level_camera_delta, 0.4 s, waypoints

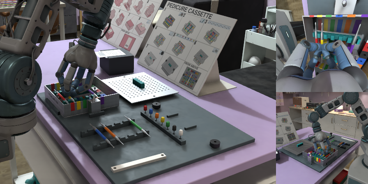R -214 489 1141, -35 91 -21, 92 29 -27, 2, tips 0 -11 154, 10 0 155, 0 11 154, -10 0 155. Base. Camera 544, 1 39 92, 100 -2 0

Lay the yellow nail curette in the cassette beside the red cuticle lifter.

R500501500500500500517t500491504i510500503m500509504r491500503 B500500500
